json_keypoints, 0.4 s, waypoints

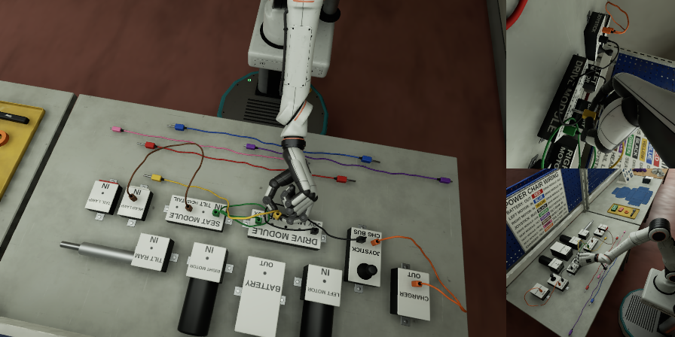R 761 81 944, 79 -46 -41, 51 86 2, 3, tips 25 49 154, 26 82 157, 9 64 89, -14 60 80, -31 59 72. Base. Camera 968 47 1790, -37 -6 -93, -18 98 1
{"arm": {"points": [666.2, 136.7, 992.3, 755.0, 71.5, 943.4, 766.7, 91.0, 943.8], "thumb": [24.6, 48.9, 154.3], "index": [26.0, 82.2, 157.0], "middle": [9.2, 63.7, 88.7], "ring": [-14.2, 60.0, 79.6], "little": [-31.0, 59.2, 72.5]}, "base": [0.0, 0.0, 0.000]}

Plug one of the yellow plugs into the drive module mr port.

{"arm": {"points": [654.2, 107.0, 990.6, 758.2, 72.8, 940.3, 762.8, 92.3, 940.6], "thumb": [26.4, 65.4, 146.3], "index": [28.9, 65.7, 147.6], "middle": [9.2, 63.8, 88.7], "ring": [-14.6, 59.7, 79.4], "little": [-30.4, 59.2, 72.5]}, "base": [-0.1, 0.0, 0.000]}
